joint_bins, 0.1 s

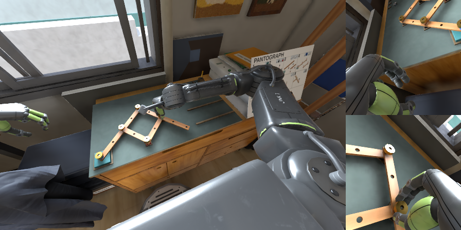R joints 85 42 -94 124 46 -77 81, 450 -99 56, 0 1 -100, 99 13 1, 17, tips 14 30 124, 23 60 125, 6 63 125, -10 43 56, -22 42 51. L joints 97 69 -93 81 124 -74 -61, 486 364 134, 0 0 -100, -34 94 0, 33, tips 15 -23 124, 23 -71 126, 6 -70 125, -10 -40 66, -21 -39 59. Torso joints 357. Base. Head -21 51. Camera 93 -26 500, 58 -23 -78, -36 -93 0

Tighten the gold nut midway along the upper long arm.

128 128 128 128 128 128 129 5 128 128 128 128 128 128 128 128 128 128 128 128 128 128 128 128 128 128 128 128 128 128 86 128 128 128 128 128 128 128 128 128 128 128 128 128 128 128 128 128 128 128 128 128
